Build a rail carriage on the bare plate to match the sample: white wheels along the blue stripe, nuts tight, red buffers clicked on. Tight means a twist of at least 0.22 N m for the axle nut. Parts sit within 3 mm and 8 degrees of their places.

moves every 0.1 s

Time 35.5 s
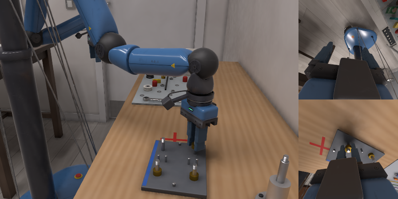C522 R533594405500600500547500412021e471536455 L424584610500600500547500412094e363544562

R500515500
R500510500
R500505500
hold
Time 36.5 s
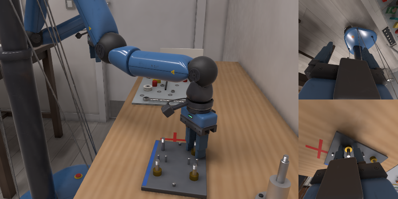C522 R533599405500600500547500412033e471536455 L424584610500600500547500412094e363544562

hold
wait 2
R500493500
R500485500
R500477500500501500500
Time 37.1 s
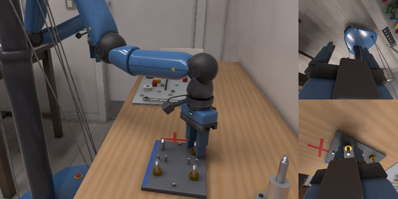C522 R533597405500600500547500412033e471536455 L424584610500600500547500412094e363544562

R499472503500503500500
R498475517501504500500
R497484534501504500500
R496492550500505500500
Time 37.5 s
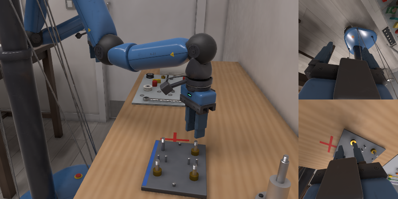C522 R532586412500600500542500409033e469539459 L424584610500600500547500412094e363544562

R496497561500505500500
R495500566500505500500
R494501567501506501500
R494501567501507501500
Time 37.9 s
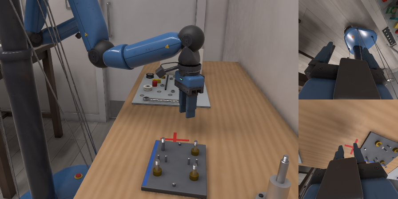C522 R530585440500600499534499406033e459545473 L424584610500600500547500412094e363544562

R495501566501507500500
R495501566501506500500
R494501567501506500500
R494501568501507500500
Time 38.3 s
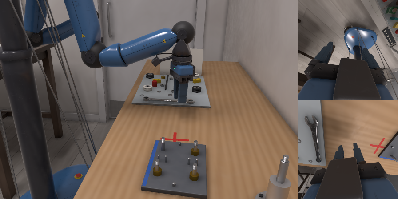C522 R528585470500600499525499403033e451547482 L424584610500600500547500412094e363544562

R495501568501507500500
R495500567501507500500
R495500566501507500500
R495501567501507500500
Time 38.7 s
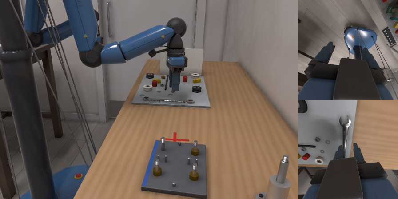C522 R525585499500600499514499401033e449548486 L424584610500600500547500412094e363544562

R495501567501507501500
R495500567501507501500
R495500568501507500500
R495501568501506500500
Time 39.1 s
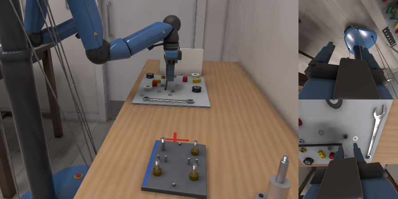C522 R523585529500600499503499400033e454546494 L424584610500600500547500412094e363544562

R495500567501506500500
R494500567501506500500
R495501567501505500500
R495504563501505500500
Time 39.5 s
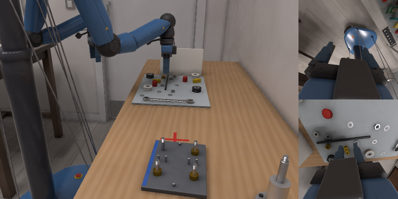C522 R520585558500600499495499400033e461542507 L424584610500600500547500412094e363544562

R495507556501504500500
R497511541501504500500
R498514525501503500500
R499512512501502500500
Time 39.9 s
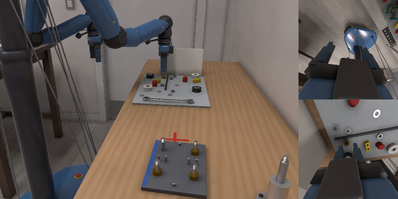C522 R519590577500600499489499401033e466537518 L424584610500600500547500412094e363544562

R499508505
hold
R500501500
hold
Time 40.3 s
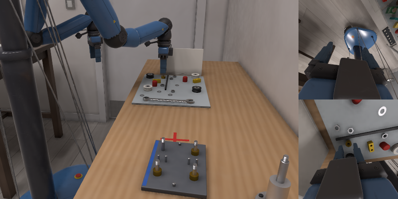C522 R518592578500600500488500401033e466536518 L424584610500600500547500412094e363544562

hold
hold
R500507499
R500515499
R500517499
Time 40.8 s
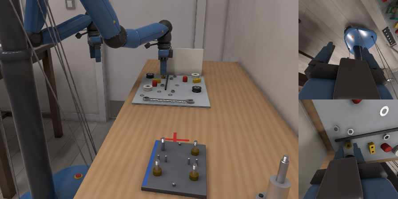C522 R518596578500600500488500401033e466537518 L424584610500600500547500412094e363544562

R500515500
R500509500
hold
hold
R500500500500500500467
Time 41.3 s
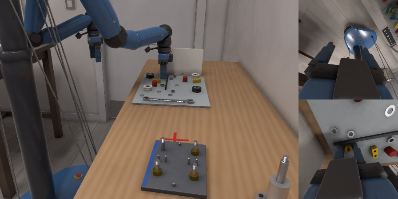C522 R518600578500600500488500401033e466537518 L424584610500600500547500412094e363544562

hold
hold
hold
hold
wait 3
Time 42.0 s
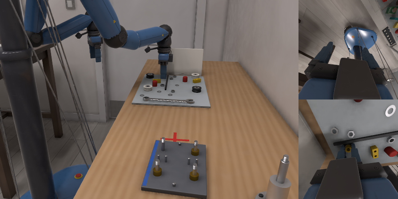C522 R519600578500600500488500401020e466536518 L424584610500600500547500412094e363544562

R500485499
R500472498
R499469489
R498472476
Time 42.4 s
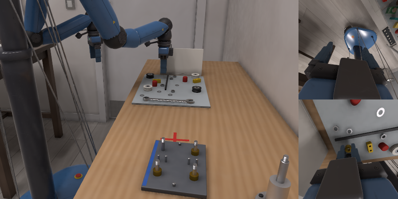C522 R519590576500600500488500401020e465537516 L424584610500600500547500412094e363544562

R497481457
R497491442
R496498435
R496500434
